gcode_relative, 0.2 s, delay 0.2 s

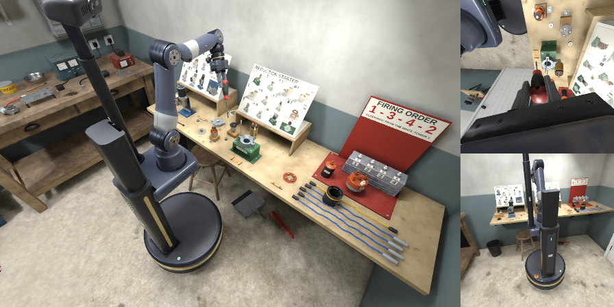R 455 -33 1210, -22 -41 -88, 95 12 -29, 31. Base. Camera -321 -719 1771, 53 44 -73, 63 -77 0

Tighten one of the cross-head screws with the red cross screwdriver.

G91 G1 X-1.1 Y55.9 Z10.9 A4.7 B-1.4 C10.9 S22.1
